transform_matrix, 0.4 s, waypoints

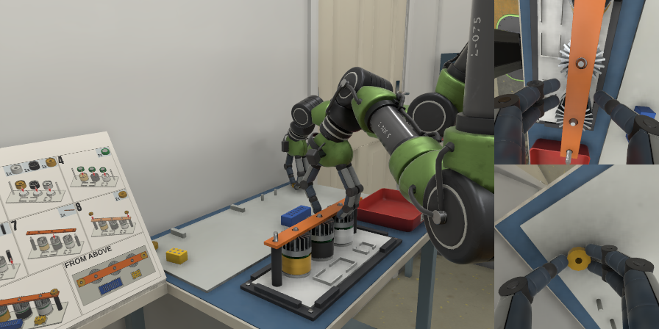R 682 -287 18, 0 0 -100, -91 41 0, 21, tips 0 -19 145, 12 19 146, -12 20 146. L 385 26 91, -6 5 -100, 100 2 -6, 42, tips 0 30 145, 12 -28 146, -12 -29 146. Base. Camera 2 701 375, 64 -73 -24, -75 -66 -4
right matrix: -0.413 -0.911 -0.002 0.682 -0.911 0.413 -0.002 -0.287 0.002 0.001 -1.000 0.018; gripper: 0.021; thumb: 0.000 -0.019 0.145; index: 0.012 0.019 0.146; middle: -0.012 0.020 0.146
left matrix: -0.016 0.998 -0.064 0.385 0.998 0.019 0.055 0.026 0.056 -0.063 -0.996 0.091; gripper: 0.042; thumb: 0.000 0.030 0.145; index: 0.012 -0.028 0.146; middle: -0.012 -0.029 0.146
base: 0.000 0.000 0.000

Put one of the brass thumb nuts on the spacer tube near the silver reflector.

right matrix: -0.413 -0.911 -0.002 0.671 -0.911 0.413 -0.002 -0.280 0.002 0.001 -1.000 0.033; gripper: 0.006; thumb: 0.000 -0.013 0.143; index: 0.012 0.015 0.145; middle: -0.012 0.013 0.144
left matrix: -0.029 0.997 -0.066 0.392 0.998 0.033 0.055 0.031 0.057 -0.064 -0.996 0.107; gripper: 0.043; thumb: 0.000 0.031 0.146; index: 0.012 -0.029 0.146; middle: -0.012 -0.030 0.147
